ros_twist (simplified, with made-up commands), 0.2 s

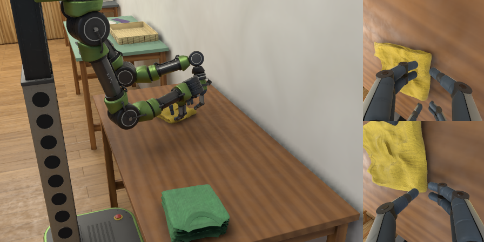R 465 42 53, -8 34 -94, 40 -85 -34, 19, tips 0 -19 145, 12 17 147, -12 17 147. L 580 108 62, -19 27 -94, 36 -88 -33, 23, tips 0 20 145, 12 -19 146, -12 -20 147. Base. Camera -49 -1675 876, 27 86 -43, 95 -31 -3

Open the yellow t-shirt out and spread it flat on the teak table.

right_twist: {linear: {x: 0.002, y: 0.001, z: -0.036}, angular: {x: 0.00, y: 0.00, z: 0.00}}
right_gripper: {position: 0.019}
right_thumb: {thumb_x: 0.000, thumb_y: 0.000, thumb_z: 0.000}
right_index: {index_x: 0.000, index_y: 0.000, index_z: 0.000}
right_middle: {middle_x: 0.000, middle_y: 0.000, middle_z: 0.000}
left_twist: {linear: {x: 0.002, y: -0.004, z: -0.029}, angular: {x: 0.00, y: 0.00, z: 0.00}}
left_gripper: {position: 0.023}
left_thumb: {thumb_x: 0.000, thumb_y: 0.000, thumb_z: 0.000}
left_index: {index_x: 0.000, index_y: 0.000, index_z: 0.000}
left_middle: {middle_x: 0.000, middle_y: 0.000, middle_z: 0.000}
cmd_vel: {linear: {x: 0.000, y: 0.000}, angular: {z: 0.00}}
